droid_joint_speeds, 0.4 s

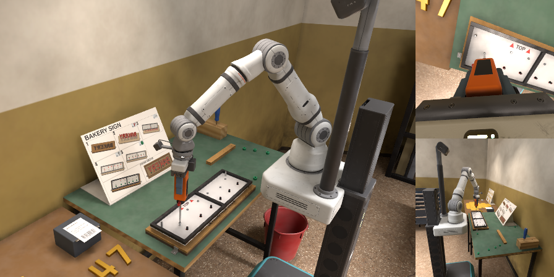R joints -62 35 96 0 49 38, 323 499 1025, 0 1 -100, 42 -91 0, 42. Torso joints 585. Base. Camera -340 1349 1762, 49 -74 -45, -82 -58 6

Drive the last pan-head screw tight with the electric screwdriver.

[0.01, 0.04, -0.02, 0.01, -0.01, 0.01, 0.71, -0.001, 0.000, 0.000, 0.000]
